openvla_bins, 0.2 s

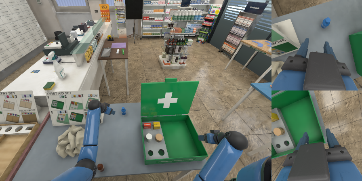R 433 295 671, 4 38 93, 100 6 -7, 62. L -201 166 864, 21 33 92, 91 28 -30, 54. Base. Camera 1647, 0 -73 -68

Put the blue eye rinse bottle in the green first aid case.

128 128 128 128 128 128 169 153 114 151 129 139 139 147 128 128 128
